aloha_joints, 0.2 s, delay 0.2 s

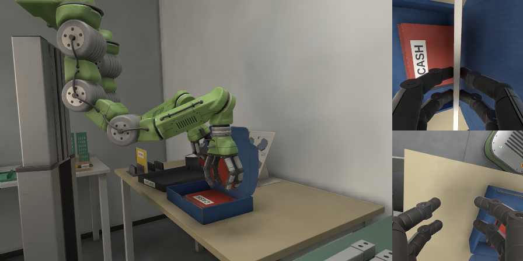R joints 15 -2 40 73 124 143 -15, 492 -308 161, 1 0 -100, -56 83 0, 46, tips 18 -31 147, 18 31 147, -18 31 147, -18 -31 147. L joints -37 -5 43 76 117 122 8, 510 -13 198, 39 15 -91, 86 29 42, 1, tips 18 7 146, 18 -10 145, -18 -10 146, -18 7 145. Torso joints 813. Base. Camera 287 -1078 388, 16 98 -7, 99 -16 -4
[-0.641, -0.087, 0.745, 1.320, 2.042, 2.136, 0.134, 0.01, 0.018, 0.007, 0.146, 0.018, -0.010, 0.145, -0.018, -0.010, 0.146, -0.018, 0.007, 0.145, 0.260, -0.038, 0.691, 1.282, 2.166, 2.491, -0.255, 0.36, 0.018, -0.031, 0.147, 0.018, 0.031, 0.147, -0.018, 0.031, 0.147, -0.018, -0.031, 0.147, 0.813, 0.000, 0.000, 0.000]

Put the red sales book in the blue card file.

[-0.643, -0.002, 0.589, 1.254, 2.160, 1.930, 0.297, 0.00, 0.018, -0.021, 0.127, 0.018, 0.029, 0.118, -0.018, 0.029, 0.118, -0.018, -0.031, 0.117, 0.262, -0.039, 0.691, 1.282, 2.167, 2.492, -0.256, 0.37, 0.018, -0.031, 0.147, 0.018, 0.031, 0.147, -0.018, 0.031, 0.147, -0.018, -0.031, 0.147, 0.813, 0.000, 0.000, 0.000]
